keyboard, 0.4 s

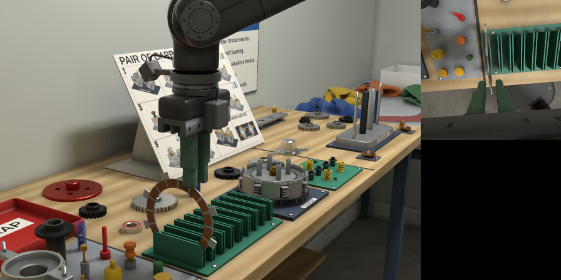R -19 255 759, 0 100 0, 55 0 83, 15. Base. Camera 394, 0 26 97, 100 -1 0

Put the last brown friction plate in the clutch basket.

> r5 x15
